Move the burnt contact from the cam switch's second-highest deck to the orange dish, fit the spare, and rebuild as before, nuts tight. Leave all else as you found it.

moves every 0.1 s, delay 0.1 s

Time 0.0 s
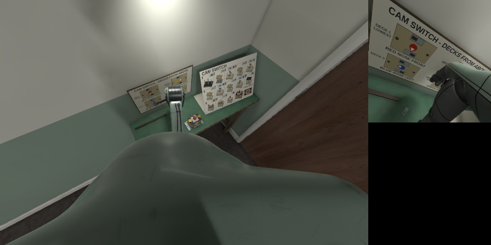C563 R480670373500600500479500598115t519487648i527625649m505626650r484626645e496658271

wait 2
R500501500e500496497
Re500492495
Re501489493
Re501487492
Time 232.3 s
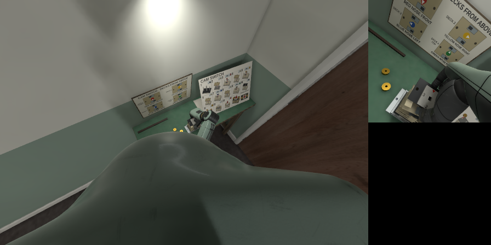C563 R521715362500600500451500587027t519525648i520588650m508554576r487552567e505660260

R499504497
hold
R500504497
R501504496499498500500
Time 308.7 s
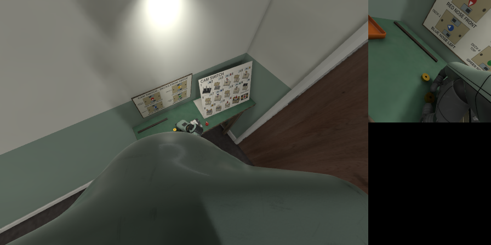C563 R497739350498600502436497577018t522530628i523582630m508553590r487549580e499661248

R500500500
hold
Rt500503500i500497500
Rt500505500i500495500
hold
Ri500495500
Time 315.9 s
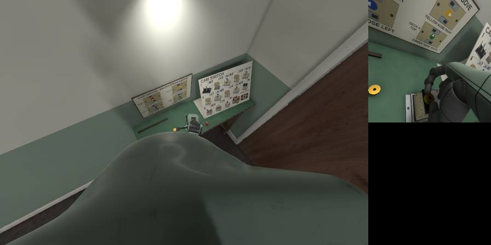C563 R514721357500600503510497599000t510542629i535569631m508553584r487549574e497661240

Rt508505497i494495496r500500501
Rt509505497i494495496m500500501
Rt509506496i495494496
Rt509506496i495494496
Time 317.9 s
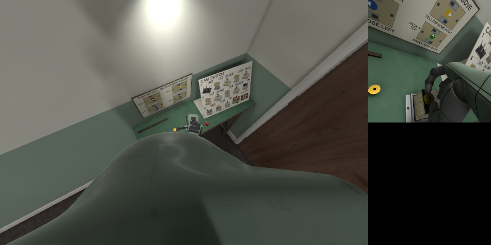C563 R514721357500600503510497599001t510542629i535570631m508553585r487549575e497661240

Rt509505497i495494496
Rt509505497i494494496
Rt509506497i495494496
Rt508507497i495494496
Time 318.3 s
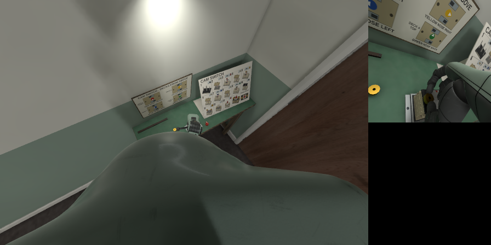C563 R514721357500600503510497599005t516538629i529572632m508553585r487549575e497661240

Rt508507497
Ri498493496
Rt503499499i499502499
Rt502497499i500505499
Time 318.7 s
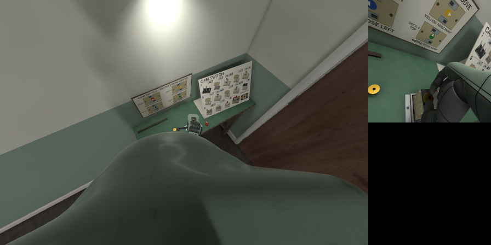C563 R514721357500600503510497599007t521537629i524574631m508553585r487549575e497661240

Rt499497500i501504500
Rt495499500i505502500
Rt490501500i510498500
Rt487503500i512495500
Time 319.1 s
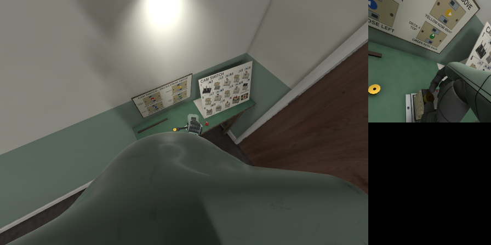C563 R514721356500600503510497599012t519534628i528578630m508553585r487549575e497661240

Rt490504500i508494500
Rt497506500i502494500
Rt504508499i497492498
Rt507510498i495491497
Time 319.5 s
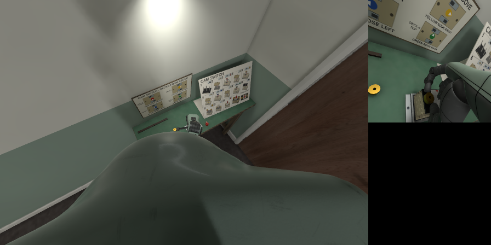C563 R514721356500600503510497599003t508540628i537571631m508553585r487549575e497661240

Rt506506498i495493497
Rt506505498
Rt507505498i495494497
Rt508505497i494494496
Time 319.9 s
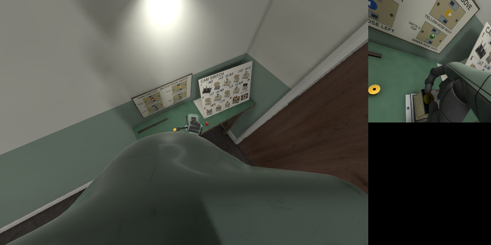C563 R514721357500600503510497599001t511541629i535570631m508553585r487549575e497661240

Rt509505497i494495496
Rt509505497i494494496
Rt509506497i495494496
Rt508507497i496493496
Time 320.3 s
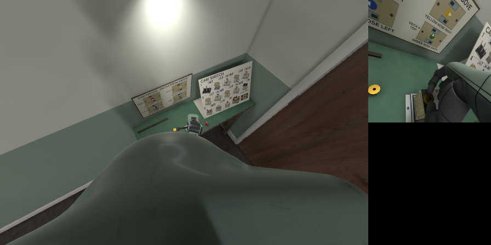C563 R514721357500600503510497599006t516538629i528573631m508553585r487549575e497661240

Rt507507497
Rt503499500i498501500
Rt502498499i500504499
Rt501497499i500505499
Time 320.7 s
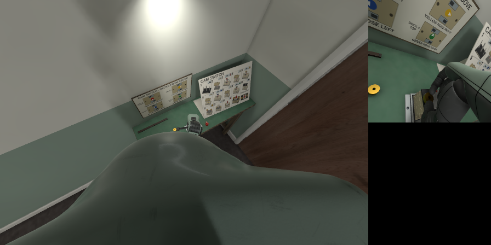C563 R514721357500600503510497599008t521536629i524575631m508553585r487549575e497661240

Rt498498500i504502500
Rt492500500i508499500
Rt488502500i512496500
Rt488504500i510495500
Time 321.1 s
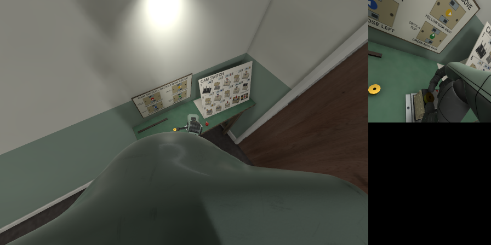C563 R514721356500600503510497599011t516535628i530577631m508553585r487549575e497661240

Rt494505500i505494500
Rt501508499i499493499
Rt506510498i495491497
Rt507507499i494492497
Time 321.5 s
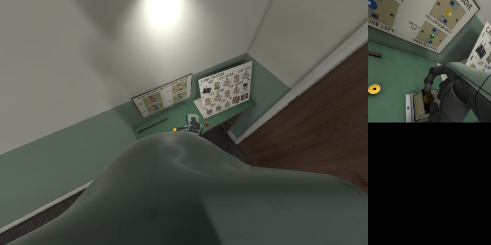C563 R514721357500600503510497599001t509541628i537570630m508553585r487549575e497661240

hold
Rt507505498i495494497
Rt508505497
Rt509505497i495494496
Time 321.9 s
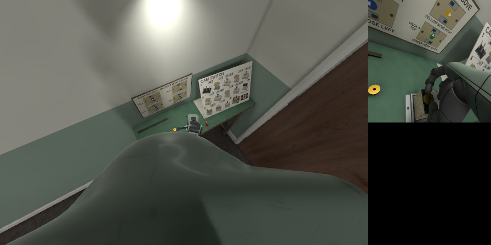C563 R514721357500600503510497599002t511541629i534571631m508553585r487549575e497661240

Rt510505497i495494496
Rt509506497i494494496
Rt509507496
Rt508507496i497493496
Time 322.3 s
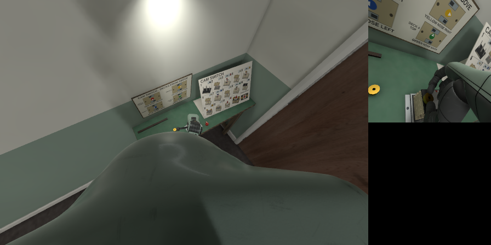C563 R514721357500600503510497599006t517538629i527573631m508553585r487549575e497661240

Rt504499499i497500499
Rt502499499i498502499
Rt501497499i500504499
Rt499498500i502503500
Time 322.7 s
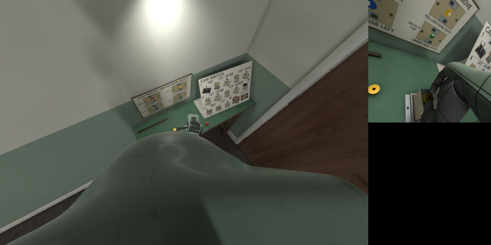C563 R514721357500600503510497599009t521536628i524575631m508553585r487549575e497661240

Rt495499500i507501500
Rt489502500i511498500
Rt487504500i511495500
R500500500t491505500i507494500
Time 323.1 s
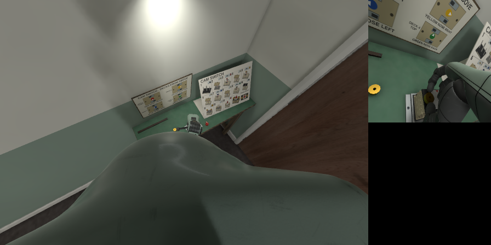C563 R514721356500600503510497599010t513535628i533576631m508553585r487549575e497661240

Rt499506500i501493499
Rt505508499i496492498
Rt507509498i494491497
Rt507506498i495493497
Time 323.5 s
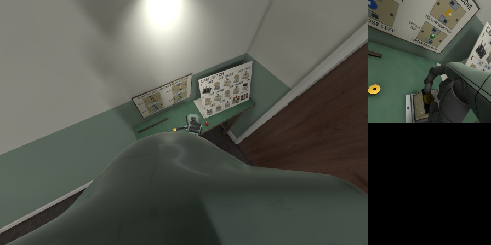C563 R514721357500600503510497599001t509541629i536570630m508553585r487549575e497661240

hold
Rt508505497i495494496
Rt508505497i494494496
Rt509505497i494495496
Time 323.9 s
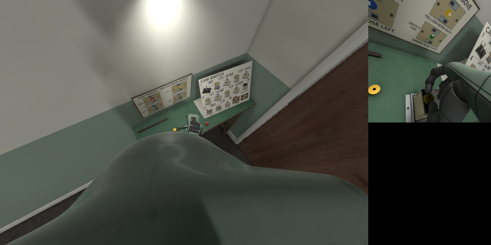C563 R514721357500600503510497599003t512540629i533571631m508553585r487549575e497661240

Rt510506497i495494497
Rt510506496i496494496
Rt509507496i496493496
hold
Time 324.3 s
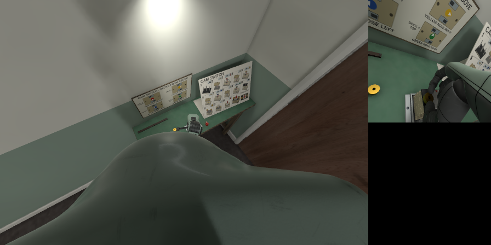C563 R514721357500600503510497599007t519537629i527574631m508553585r487549575e497661240

Rt502499499i498501499
Rt501498499i500504500
Rt500497500i501504500
Rt496498500i505502500
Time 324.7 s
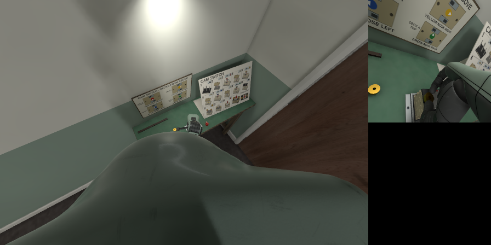C563 R514721356500600503510497599010t522536628i524577631m508553585r487549575e497661240

Rt490500500i509499500
Rt487503500i512496500
Rt488504500i509495500
Rt495506500i503494499
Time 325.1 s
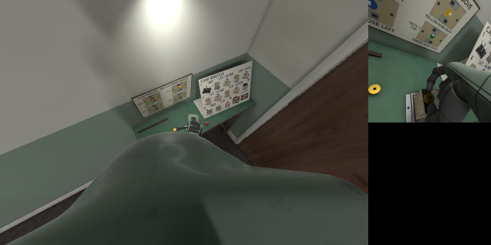C563 R514721356500600503510497600009t511536628i536575631m508553585r487549575e497661240

Rt502508499i497492498
Rt507510498i495490497
Rt508506499i495492498
hold
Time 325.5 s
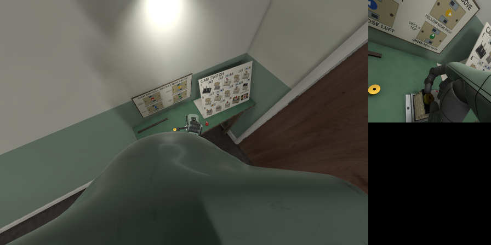C563 R514721357500600503510497599000t509542628i536569630m508553585r487549575e497661240

Rt508505498i495494497
R500502499499500500500t508505497i494494496
Rt509505497i494494496
Rt509506496i494494495
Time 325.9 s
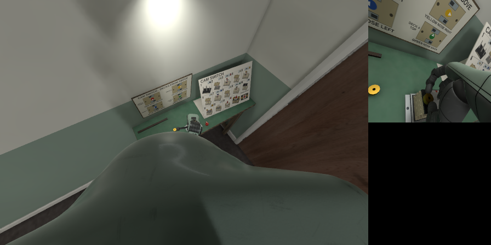C563 R514721357500600503510497600004t513539630i532572632m508553585r487549575e497661241

Rt508507496i495493496
R499501499t508507496i496493496
hold
Rt502499500i498500499
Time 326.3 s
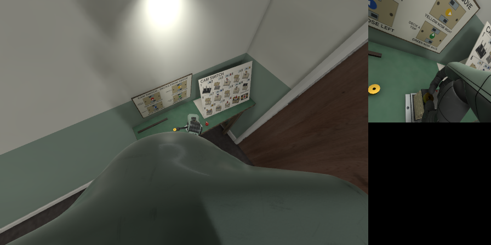C563 R514721356500600502510498600007t521538629i525574631m508553585r487549575e497661241

Rt501498499i499503499
Rt501497500i500505500
Rt498498500i502503500
Rt493499500i507500500
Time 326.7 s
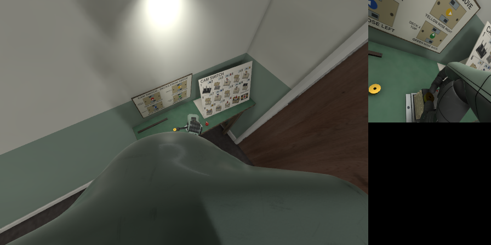C563 R514721356500600502510498600011t522535628i524577631m508553585r487549575e497661240

Rt488501500i511496500
Rt488504500i512494500
Rt493505500i507494499
Rt500507499i500493498
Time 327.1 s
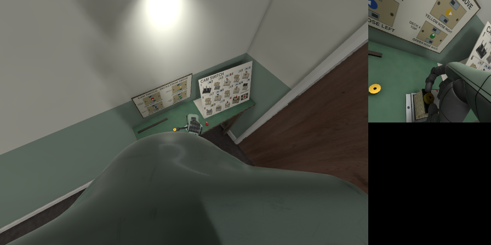C563 R514721356500600502509498600007t509537628i537573631m508553585r487549575e497661240

Rt505509498i495492497
Rt506509498i494491497
Rt506505499i495494498
Rt507505498i495494497
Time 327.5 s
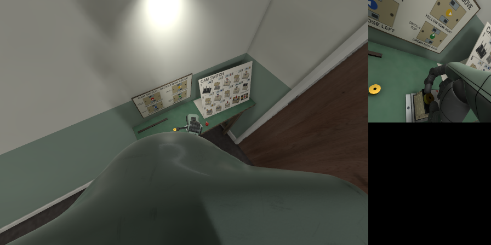C563 R514721356500600502509497600000t510542628i536569631m508553585r487549575e497661241

Rt508504497i495494496
Rt508505497i494494496
Rt509505497i494494496
Rt509506497i495494496
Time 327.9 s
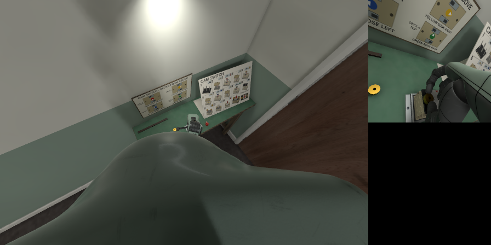C563 R514721356500600502509498600004t514539629i531572632m508553585r487549575e497661240

Rt508507497i496493496
Rt507507497i497493496
hold
Rt502499499i498502499
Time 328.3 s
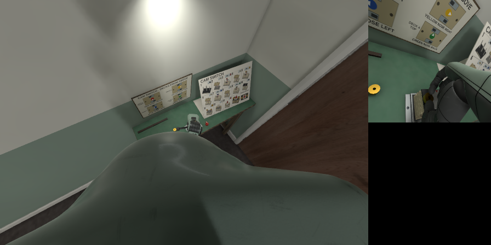C563 R514721357500600502510498600007t521537629i525573631m508553585r487549575e497661241

Rt501497499i499505499
Rt500497500i501505500
Rt495498500i505502500
Rt490501500i510498500
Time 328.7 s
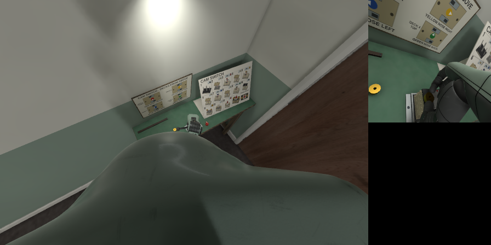C563 R514721356500600502510498600012t522535628i525578631m508553585r487549575e497661240

Rt487503500i512495500
Rt490504500i508494500
Rt497506500i502493499
Rt503508499i496492498
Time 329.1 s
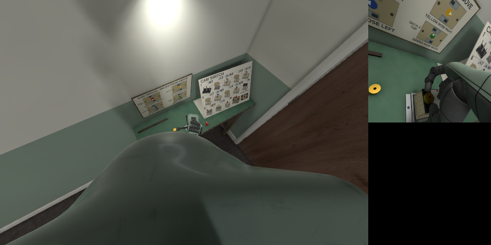C563 R514721356500600502509498600006t508538628i537573631m508553585r487549575e497661240

Rt507510498i495491497
Rt507506499
Ri496494497
R500501500t507504498i494494497
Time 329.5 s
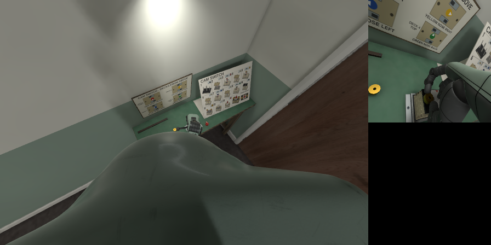C563 R514721356500600502510498600000t510542629i536569631m508553585r487549575e497661241

Rt508504497i494494496
Rt509505497i494494496
Rt509505497i494494496
Rt509506497i495494496
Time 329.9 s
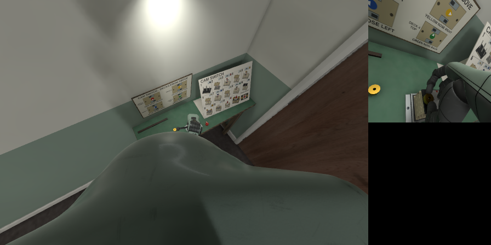C563 R514721357500600502510498600005t515539629i530572632m508553585r487549575e497661241

Rt508507497i496493496
Rt507507497i498493496
Rt503499499i498501499
Rt502498499i500504499
